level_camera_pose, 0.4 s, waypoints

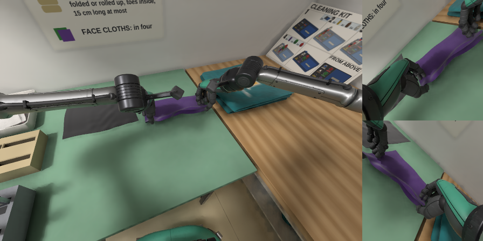R 102 388 409, -5 100 -2, -53 -1 85, 23, tips 15 28 124, 21 66 125, 4 66 125, -12 66 121, -28 68 109. L -90 389 341, 5 100 1, 15 1 -99, 22, tips 15 -28 124, 21 -65 125, 4 -65 125, -13 -66 122, -27 -68 109. Base. Head -10 38. Camera 1218, 3 76 64, 100 -4 0
R525597352495600498447499585023t500500500i500500500m500500500r500500500l500500500 L477597335505600501515501401022t500500500i500500500m500500500r500500500l500500500 B500500500 E500500

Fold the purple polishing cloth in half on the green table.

R525590354495600498447499585037t500492500i500508500m500508500r500509500l500508500 L477590337505600501515500401036t500508500i500492500m500491500r500492500l500491500 E499500
